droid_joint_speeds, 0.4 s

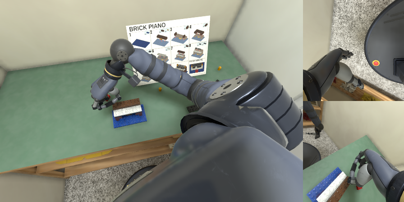R joints 26 33 -24 119 70 -92 -30, 417 -121 957, -2 0 -100, 17 99 0, 16, tips 17 25 107, 17 67 108, 6 45 63, -10 42 56, -22 42 51. L joints -25 5 2 60 -1 -50 29, 32 271 460, -72 -21 -66, -53 -44 72, 96, tips 15 12 123, 21 -106 124, 4 -106 125, -13 -107 122, -28 -104 102. Torso joints 739. Base. Head -43 58. Camera 100 -48 1436, 39 -36 -85, -69 -73 0

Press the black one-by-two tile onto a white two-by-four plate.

[-0.59, 0.17, 0.25, 0.07, -0.35, 0.44, 0.13, 0.99, 0.000, 0.000, 0.000, 0.000, 0.000, 0.000, 0.000, 0.000, 0.000, 0.000, 0.000, 0.000, 0.000, 0.000, 0.000, 0.00, 0.00, 0.00, 0.00, 0.00, 0.00, 0.00, 0.00, 0.000, 0.000, 0.000, 0.000, 0.000, 0.000, 0.000, 0.000, 0.000, 0.000, 0.000, 0.000, 0.000, 0.000, 0.000, 0.000, 0.000, 0.000, 0.000, 0.00, 0.00]
